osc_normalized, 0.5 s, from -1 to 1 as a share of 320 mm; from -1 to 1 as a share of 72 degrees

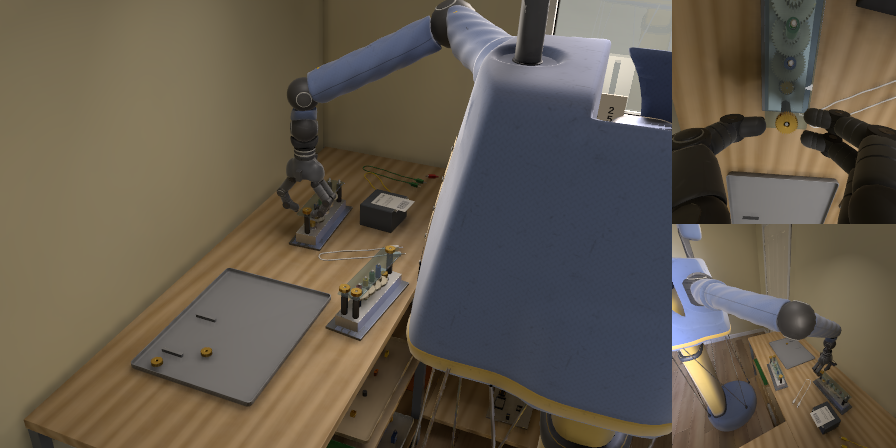R 695 -609 111, 0 0 -100, -100 -1 0, 43, tips 0 -33 158, 15 32 160, -15 32 160. Base. Camera -70 1045 1127, 32 -80 -50, -93 -38 1

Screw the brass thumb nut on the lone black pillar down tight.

[-0.003, -0.002, 0.001, 0.000, 0.000, 0.000, 0.43, 0.000, 0.000, 0.000, 0.000, 0.000, 0.000, 0.000, 0.000, 0.000, 0.000, 0.000, 0.001]
